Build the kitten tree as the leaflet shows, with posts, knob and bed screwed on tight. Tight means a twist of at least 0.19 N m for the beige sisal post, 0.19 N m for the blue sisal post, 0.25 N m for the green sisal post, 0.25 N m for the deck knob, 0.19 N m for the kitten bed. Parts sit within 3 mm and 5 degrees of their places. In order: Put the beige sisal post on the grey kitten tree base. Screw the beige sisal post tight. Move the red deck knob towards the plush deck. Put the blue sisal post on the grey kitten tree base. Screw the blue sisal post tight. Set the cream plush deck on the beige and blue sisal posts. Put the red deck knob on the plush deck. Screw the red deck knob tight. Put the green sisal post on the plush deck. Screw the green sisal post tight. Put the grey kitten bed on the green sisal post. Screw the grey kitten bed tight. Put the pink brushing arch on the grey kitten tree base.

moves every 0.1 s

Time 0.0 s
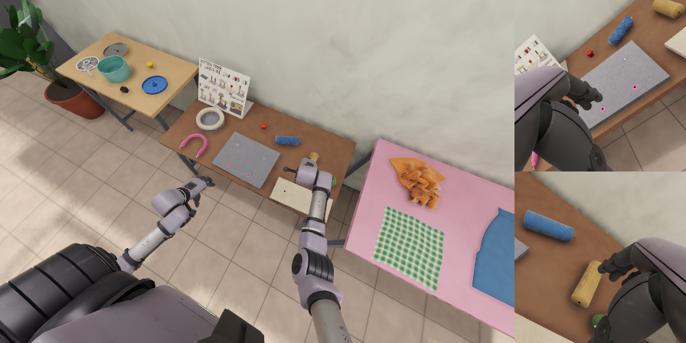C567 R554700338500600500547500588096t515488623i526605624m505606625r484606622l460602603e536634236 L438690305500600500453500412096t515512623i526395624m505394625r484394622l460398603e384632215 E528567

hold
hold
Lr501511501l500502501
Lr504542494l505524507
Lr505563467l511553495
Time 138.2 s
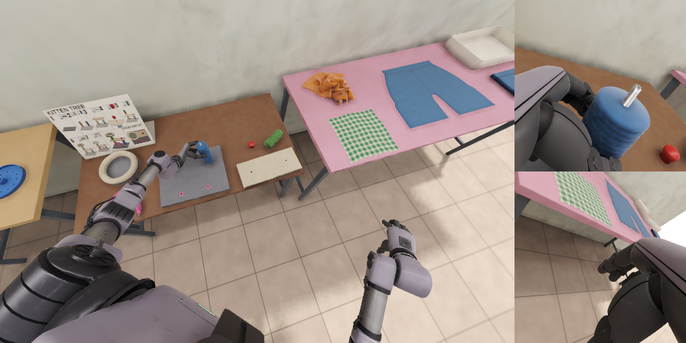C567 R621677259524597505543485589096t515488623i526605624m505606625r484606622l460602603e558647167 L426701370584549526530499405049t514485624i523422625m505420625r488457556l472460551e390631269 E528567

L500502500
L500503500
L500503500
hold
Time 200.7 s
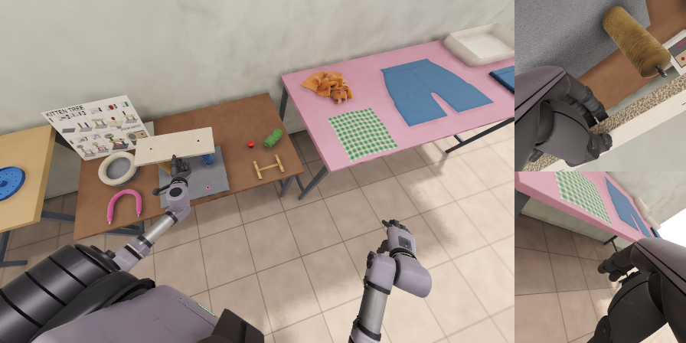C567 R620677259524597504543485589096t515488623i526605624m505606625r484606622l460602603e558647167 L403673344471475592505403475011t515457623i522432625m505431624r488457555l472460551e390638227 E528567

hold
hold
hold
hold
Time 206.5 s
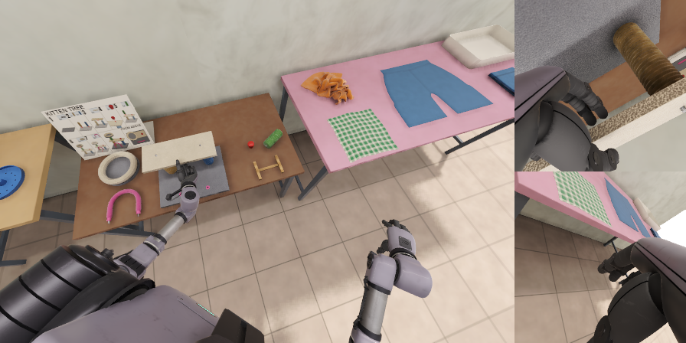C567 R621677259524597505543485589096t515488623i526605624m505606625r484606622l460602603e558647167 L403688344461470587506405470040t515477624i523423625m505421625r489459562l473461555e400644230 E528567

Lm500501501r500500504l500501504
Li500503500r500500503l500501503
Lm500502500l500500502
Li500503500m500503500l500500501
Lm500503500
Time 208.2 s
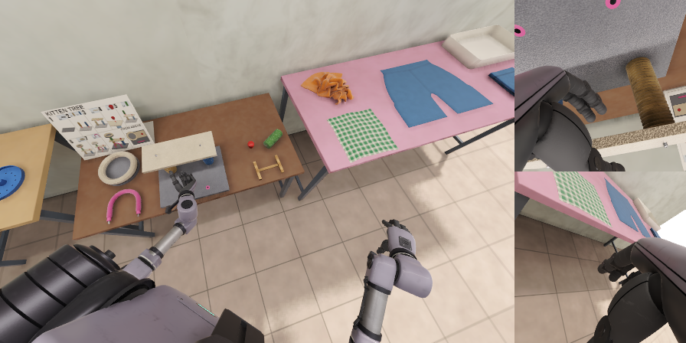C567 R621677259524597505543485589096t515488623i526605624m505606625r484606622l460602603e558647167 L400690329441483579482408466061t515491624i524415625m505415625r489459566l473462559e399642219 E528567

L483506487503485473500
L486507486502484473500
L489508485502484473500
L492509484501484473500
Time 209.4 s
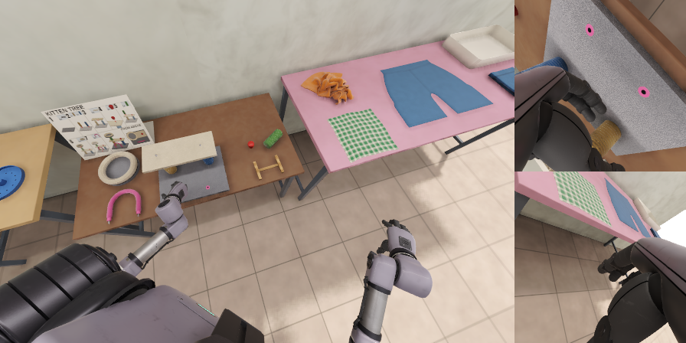C567 R621677259524597505543485589096t515488623i526605624m505606625r484606622l460602603e558647167 L394700311421550535440448439061t515491624i524415625m505415625r489459566l473462559e386633214 E528567

L500500500
hold
hold
hold
B503497497
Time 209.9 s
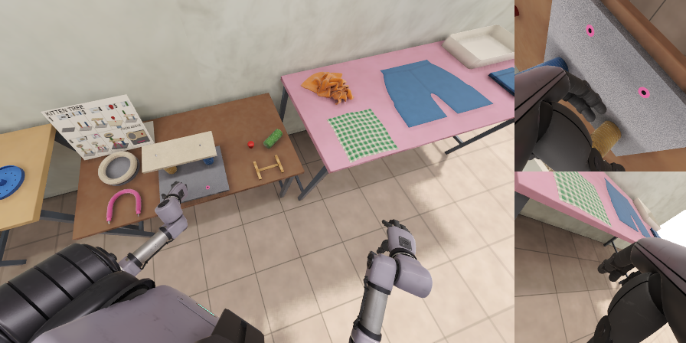C567 R621677259524597505543485589096t515488623i526605624m505606625r484606622l460602603e558647167 L394700311421551535440448439061t515491624i524415625m505415625r489459566l473462559e386633214 E528567

B511488490
B522477480
B531467472
B535462468
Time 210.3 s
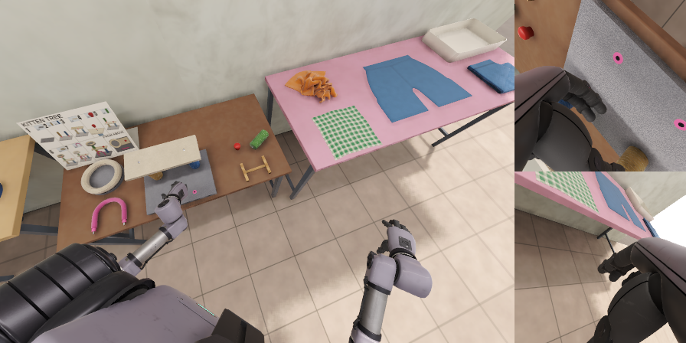C567 R621677259524597505543485589096t515488623i526605624m505606625r484606622l460602603e556647167 L394700311421551535440448439061t515491624i524415625m505415625r489459566l473462559e383633212 E528567

B534463470
B528471475
B518482484
B509492492
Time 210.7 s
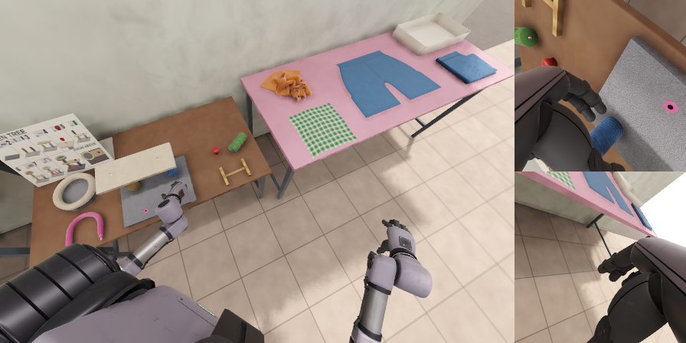C567 R622676259524597505543485589096t515488623i526605624m505606625r484606622l460602603e557647166 L395701311421551535440448439061t515491624i524415625m505415625r489459566l473462559e385633213 E528567

B510493492
B522487485
B535478476
B543473470
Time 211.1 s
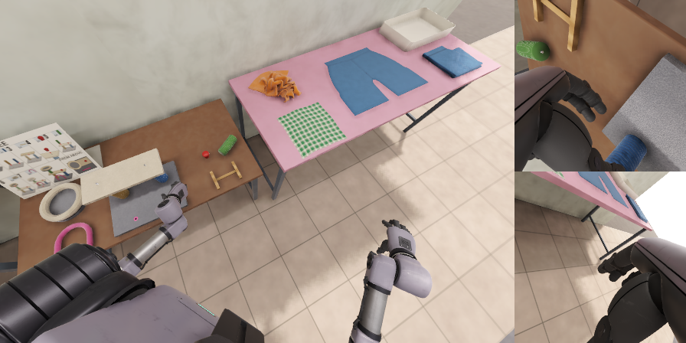C567 R621677259524597505543485589096t515488623i526605624m505606625r484606622l460602603e556647166 L394700311421551535440448439061t515491624i524415625m505415625r489459566l473462559e383633211 E528567

B543472469
B537476473
B525483481
B511493492
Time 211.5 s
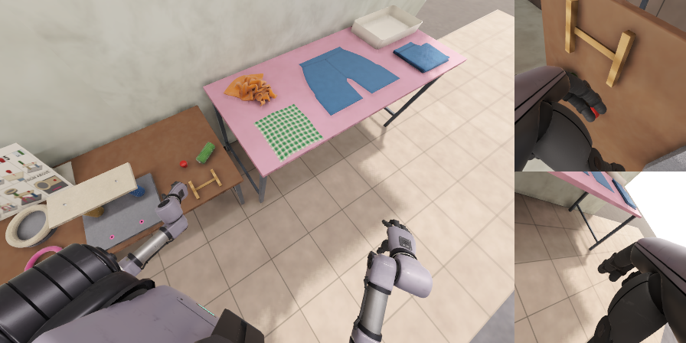C567 R622676259524597505543485589096t515488623i526605624m505606625r484606622l460602603e557647166 L395701312421551535440448439061t515491624i524415625m505415625r489459566l473462559e385633213 E528567

hold
hold
hold
hold
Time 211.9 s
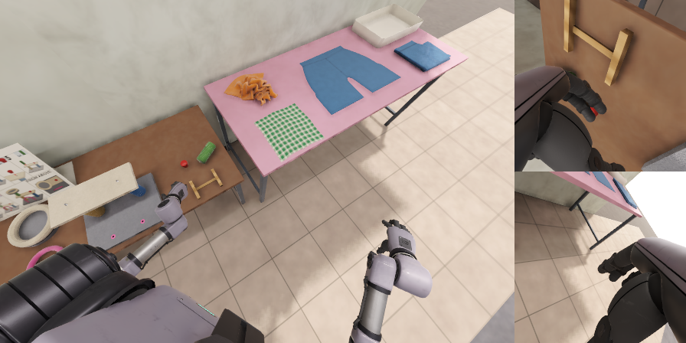C567 R621677259524597505543485589096t515488623i526605624m505606625r484606622l460602603e558647167 L394701311421551535440448439061t515491624i524415625m505415625r489459566l473462559e386633214 E528567

hold
hold
hold
hold
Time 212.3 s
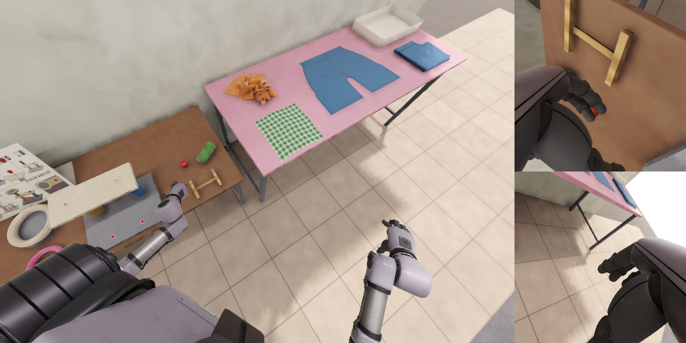C567 R621677259524597505543485589096t515488623i526605624m505606625r484606622l460602603e558647167 L394700311421551535440448439061t515491624i524415625m505415625r489459566l473462559e386633214 E528567

L499503509500495493500
L498506519499490486500
L497509528499486481500
L497511532499484478500
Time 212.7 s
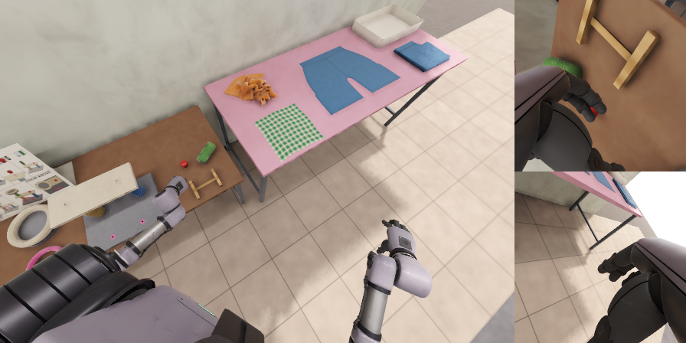C567 R621677259524597505543485589096t515488623i526605624m505606625r484606622l460602603e558647167 L394704319429567523440460430061t515491624i524415625m505415625r489459566l473462559e383633222 E528567

L497513534498482477500
L497513536498481477500
L496512537499480477500
L495510537500480478500
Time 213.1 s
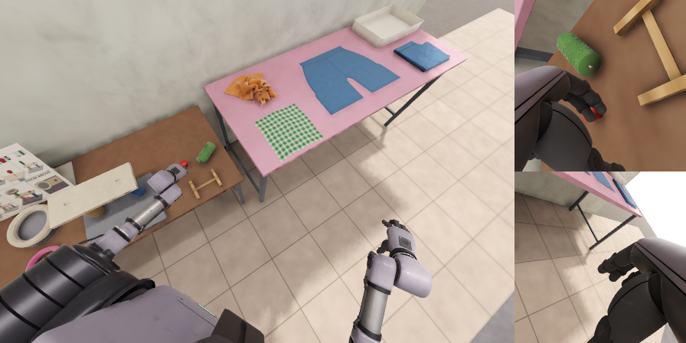C567 R621677259524597505543485589096t515488623i526605624m505606625r484606622l460602603e558647167 L393711334452588503452477415061t515491624i524415625m505415625r489459566l473462559e381633239 E528567

L494509538501479479500
L493509539502479479500
L492508539503478479500
L491506537503479480500
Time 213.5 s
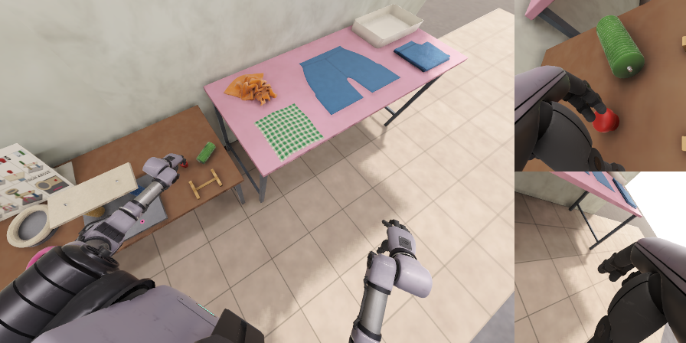C567 R621677259524597505543485589096t515488623i526605624m505606625r484606622l460602603e558647167 L391715350483598495477491403061t515491624i524415625m505415625r489459566l473462559e385633253 E528567

L492505534504480482500
L493504529504483485500
L494504522504486488500
L495503516503490492500
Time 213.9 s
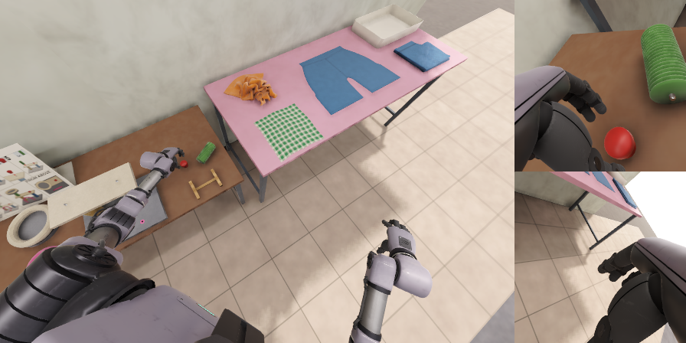C567 R621677259524597505543485589096t515488623i526605624m505606625r484606622l460602603e558647167 L389716362505600499499499400061t515491624i524415625m505415625r489459566l473462559e390634264 E528567

L498502508502494496500
L500500503501498499500
hold
hold
hold
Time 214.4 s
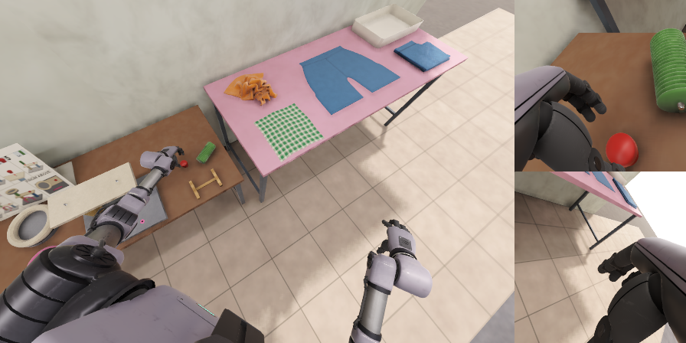C567 R621677259524597505543485589096t515488623i526605624m505606625r484606622l460602603e558647167 L388717364507600500503500400061t515491624i524415625m505415625r489459566l473462559e391634266 E528567

hold
L500501499
L499501499
hold
hold
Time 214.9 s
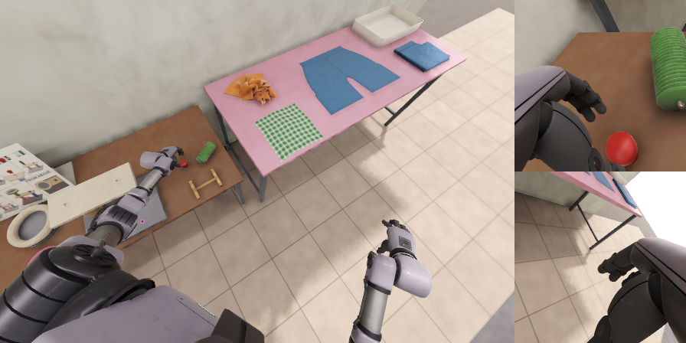C567 R621677259524597505543485589096t515488623i526605624m505606625r484606622l460602603e558647167 L388717363507600500503500400061t515491624i524415625m505415625r489459566l473462559e391634266 E528567

hold
L501507500
L501514500
L501515500
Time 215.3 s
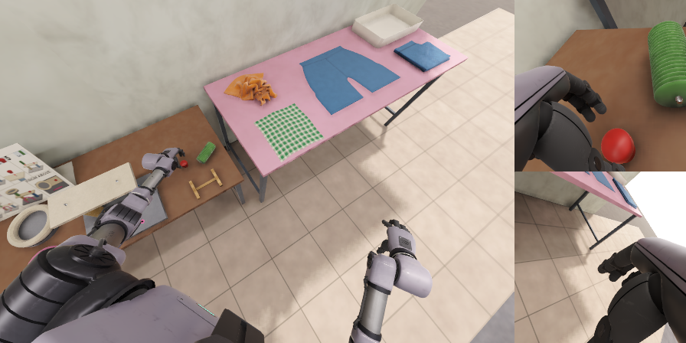C567 R621677259524597505543485589096t515488623i526605624m505606625r484606622l460602603e558647167 L388721363507600500503500400061t515491624i524415625m505415625r489459566l473462559e394635267 E528567

L500512501500499500500
L500512501
L500511500
L500511500
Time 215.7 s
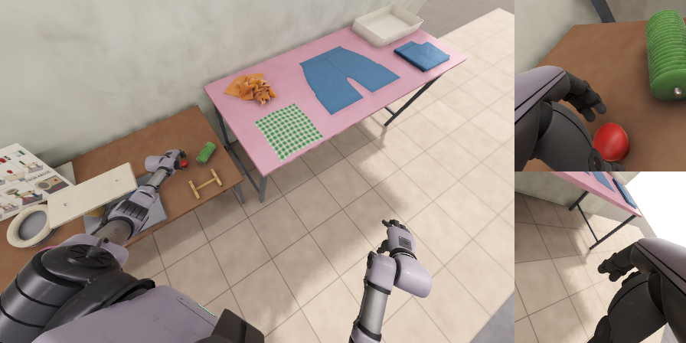C567 R621677259524597505543485589096t515488623i526605624m505606625r484606622l460602603e558647167 L388726364507600500503500400061t515491624i524415625m505415625r489459566l473462559e398636271 E528567

L500511500
hold
L500502500
hold
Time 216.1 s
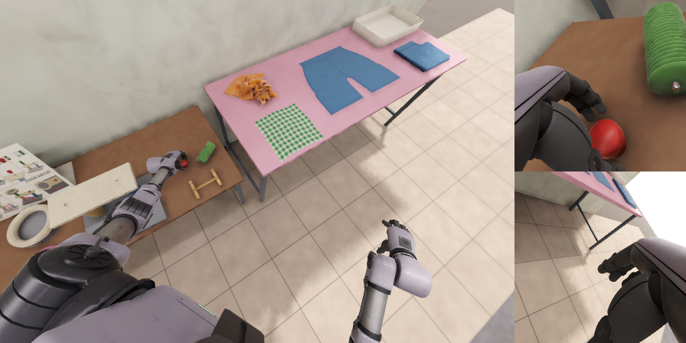C567 R621677259524597505543485589096t515488623i526605624m505606625r484606622l460602603e558647167 L388728364507600500504500400061t515491624i524415625m505415625r489459566l473462559e401636273 E528567

hold
Lt500497500i500502500m500502500
Lt500493500i500505500m500505500
Lt500494500m500505500
Lt500495500i500505500m500505500
Lt500496500i500505500m500505500
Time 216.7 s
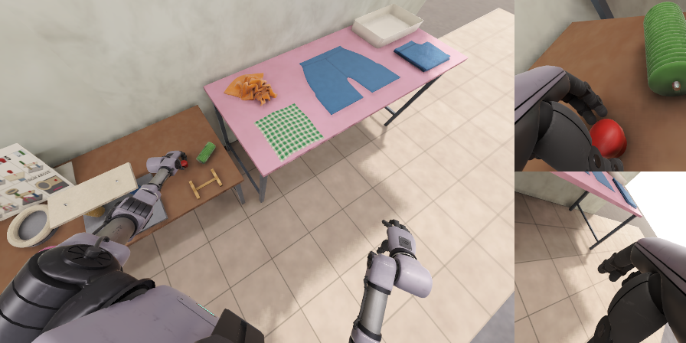C567 R621677259524597505543485589096t515488623i526605624m505606625r484606622l460602603e558647167 L388728364507600500504500400050t515485624i523420625m505420625r489459566l473462559e401636273 E528567

Li500505500m500505500
Lt500496500i500505500m500505500
Lt500496500i500505500m500505500
Lt500496500i500505500m500505500
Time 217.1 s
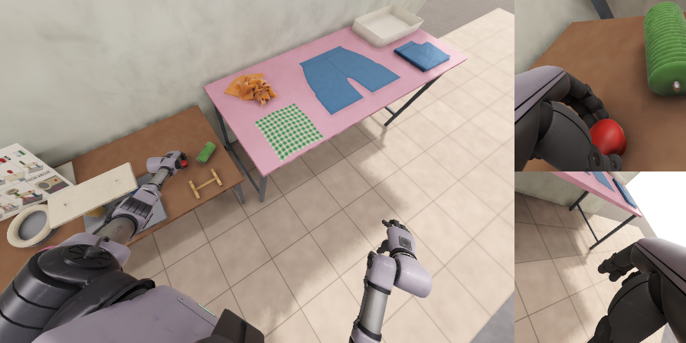C567 R621677259524597505543485589096t515488623i526605624m505606625r484606622l460602603e558647167 L388728364507600500504500400039t515481624i523427625m505427625r489459566l473462559e401636273 E528567

Lt500496500i500505500m500505500
Lt500501500i500501500m500505500
Lt501486497i500506499m500506498r500500499l500500499
Lt502471491i499513496m500511495r500500497l500500497
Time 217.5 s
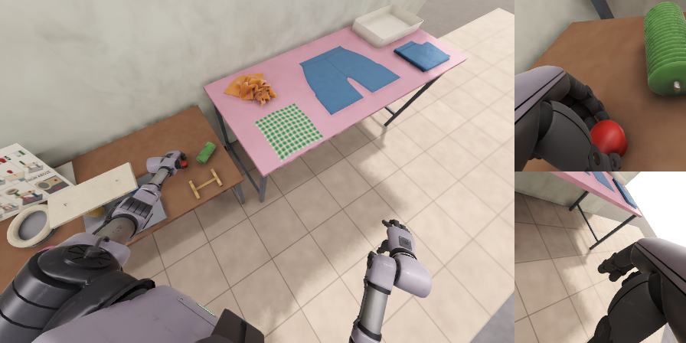C567 R621677259524597505543485589096t515488623i526605624m505606625r484606622l460602603e558647167 L388728364507600500504500400034t515479624i523430625m505431625r489459565l473462559e401636273 E528567

Lt504460484i499519494m500517492
Lt504462485r500500497l500500498
Lt504462486i498520494m500519493r500500497l500500498
L500499500l500500498
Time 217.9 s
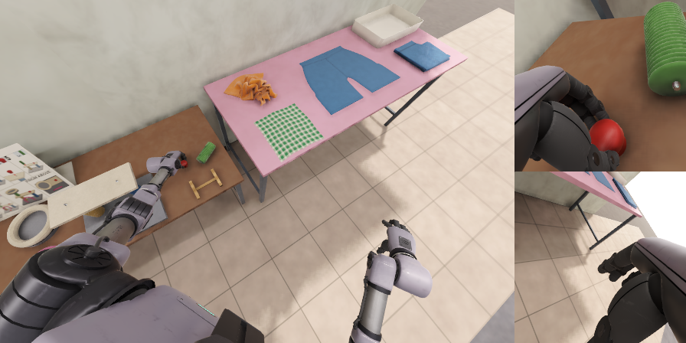C567 R621677259524597505543485589096t515488623i526605624m505606625r484606622l460602603e558647167 L388728364507600500504500400032t514477624i523430625m505430625r489459561l473462555e401636273 E528567

L500494500m500519492r500500497l500500498
L500489500
L500484500t506462485r500499497l500499498
L500482500
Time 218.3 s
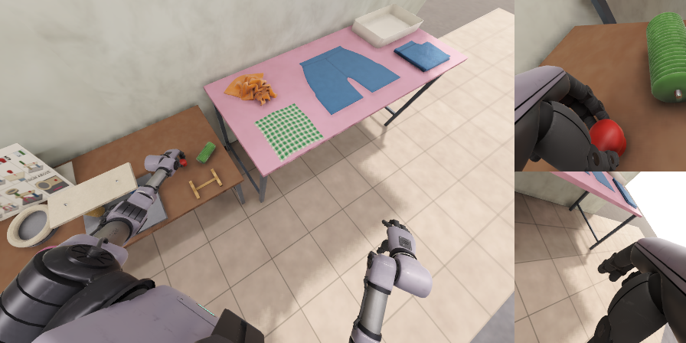C567 R621677259524597505543485589096t515488623i526605624m505606625r484606622l460602603e558647167 L388723364507600500504500400032t514477624i523430625m505430625r488459558l473462553e397636270 E528567

L500481500
L500481500r500499499l500499498
L500482500
L500483500
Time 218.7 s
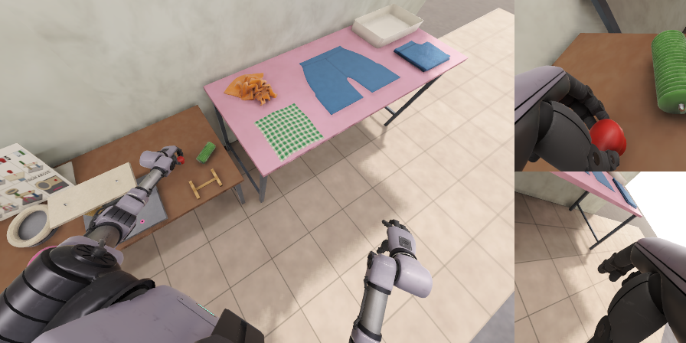C567 R621677259524597505543485589096t515488623i526605624m505606625r484606622l460602603e558647167 L388715364507600500504500400032t515477624i523430625m505430625r488458556l472461551e391633265 E528567

L500490500
hold
hold
hold
L511490507499503499500
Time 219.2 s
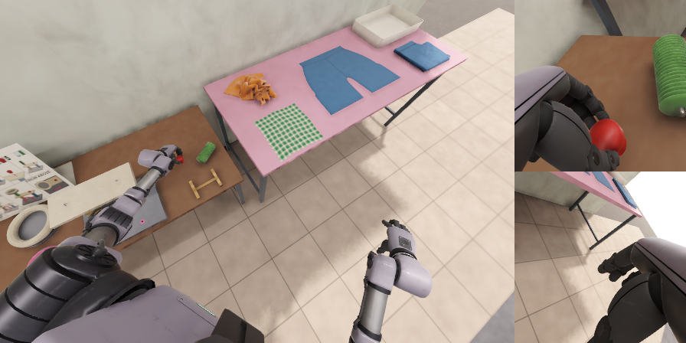C567 R621677259524597505543485589096t515488623i526605624m505606625r484606622l460602603e558647167 L388713364507600500504500400032t515477624i523430625m505430625r488458556l472461551e389632264 E528567

L523480514499506499500
L531471519498509499500
L535467519497511498500
L537462518497513498500
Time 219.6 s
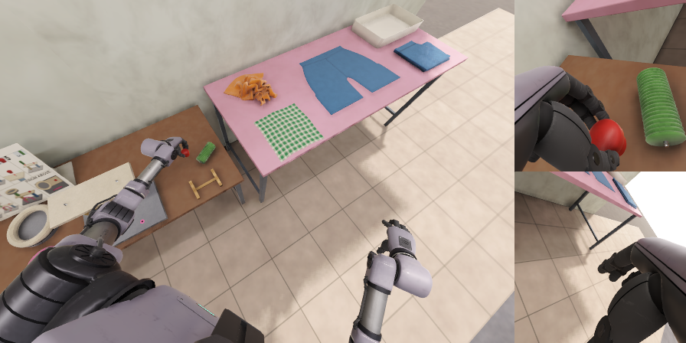C567 R621677259524597505543485589096t515488623i526605624m505606625r484606622l460602603e558647167 L400702370509600496492497400032t515477624i523430625m505430625r488458556l472461551e390631269 E528567

L538459516498514499500
L537457513498515499500
L535459509498515499500
L530461506498514500500
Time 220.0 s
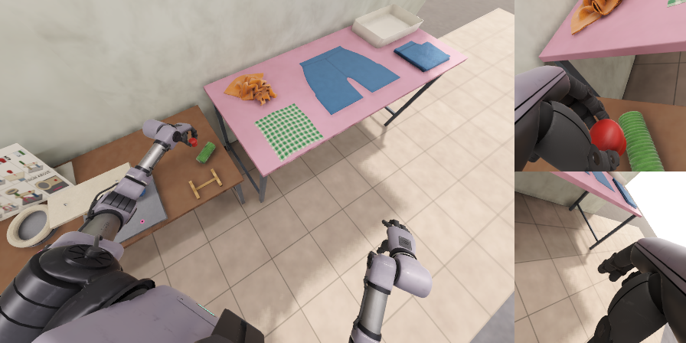C567 R621677259524597505543485589096t515488623i526605624m505606625r484606622l460602603e558647167 L416685376509599492470495405032t515477624i523430625m505430625r488458556l472461551e392628276 E528567

L526464503499513500500
L520471502499511500500
L515477501499509500500
L509487500500505500500
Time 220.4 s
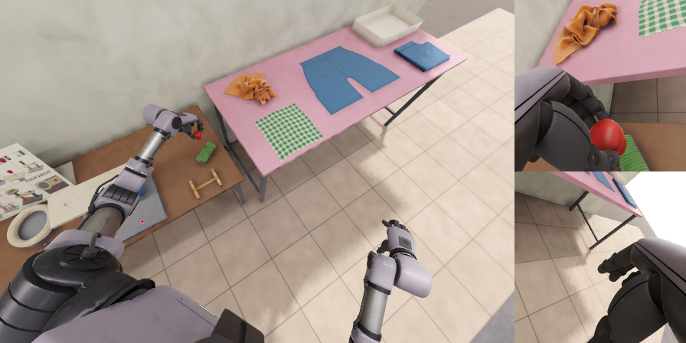C567 R621677259524597505543485589096t515488623i526605624m505606625r484606622l460602603e558647167 L425671377506599489455493411032t515477624i523430625m505430625r488458556l472461551e393626281 E528567

hold
hold
hold
B500500501
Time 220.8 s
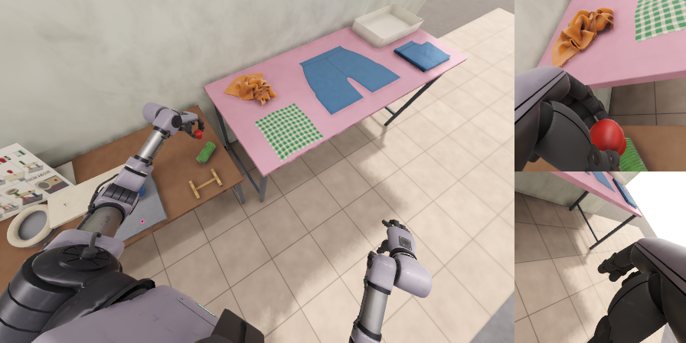C567 R621677259524597505543485589096t515488623i526605624m505606625r484606622l460602603e558647167 L426671376506599490454494412032t515477624i523430625m505430625r488458556l472461551e393626281 E528567

B498501510
B495503527
B493505545
B491506557
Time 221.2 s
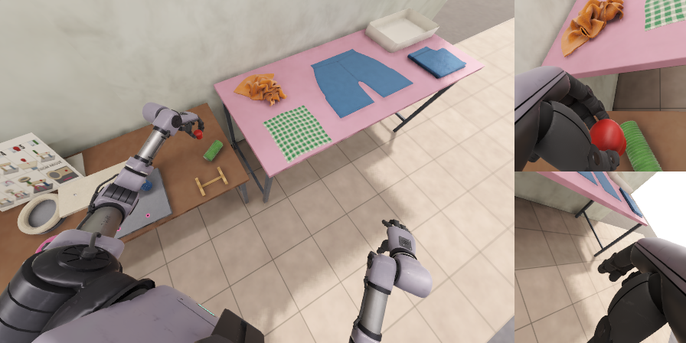C567 R621677259524597505543485589096t515488623i526605624m505606625r484606622l460602603e558647167 L426671376506599490454494412032t515477624i523430625m505430625r488458556l472461551e393626281 E528567

B491506560
B491505556
B493504545
L501500500 B495503530
